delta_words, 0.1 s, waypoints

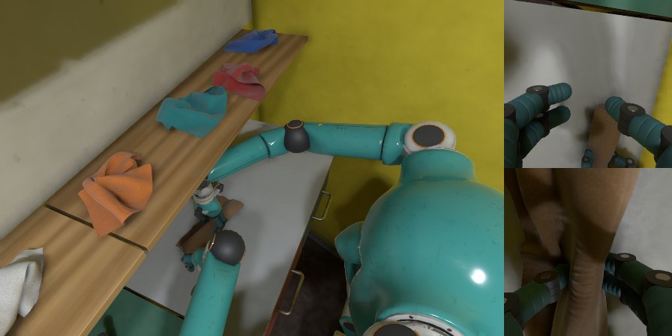R -188 820 550, 1 100 -2, 88 -1 -47, 20, tips 0 -22 146, 12 13 148, -12 18 147. L -192 738 352, -44 87 20, -80 -48 36, 30, tips 0 24 145, 12 -22 146, -12 -23 146. Base. Camera 1659, -5 71 70, 100 7 0

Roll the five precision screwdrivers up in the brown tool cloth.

R right 0 close 14t500503499i500494499m500498499 L right 0 tipaway 0 close 1t500500501i500500501m500500500 B501500500
